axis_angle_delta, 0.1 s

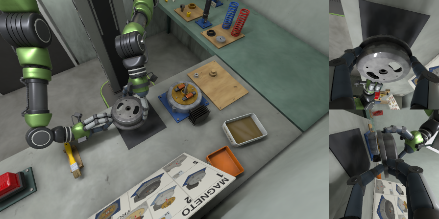R 536 -243 76, 16 98 6, 1 -6 100, 5, tips 0 -8 143, 12 13 146, -12 14 147. L 542 -129 99, 3 -28 -96, 100 8 1, 109, tips 0 65 146, 12 -56 149, -12 -66 146. Base. Camera 884 -219 665, -40 28 -87, 54 84 1

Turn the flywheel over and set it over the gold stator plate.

right position: 0.3 2.5 1.0; rotation: 0.08 0.93 0.35 1.4; gripper: 0.0; thumb: 0.0 2.3 -1.5; index: 0.0 -1.2 -0.4; middle: 0.0 -1.3 -0.4
left position: 0.3 1.0 2.0; rotation: 0.39 -0.41 -0.83 0.6; gripper: 9.5; thumb: 0.0 -2.5 0.3; index: 0.0 1.2 0.1; middle: 0.0 2.2 0.3
base: 0.0 0.0 0.0
